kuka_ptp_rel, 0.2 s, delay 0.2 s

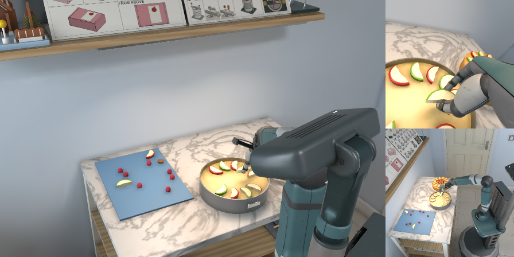R joints 44 -2 121 23 28, 427 -312 102, 25 14 -96, 41 -91 -3, 12, tips 16 28 124, 15 66 125, 6 44 68. Torso joints 470. Base. Camera -200 635 894, 59 -63 -50, -72 -69 1

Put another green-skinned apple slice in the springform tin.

PTP_REL {A1 1.09, A2 -0.29, A3 0.51, A4 -0.49, A5 -0.51}
GRIP(0.0)
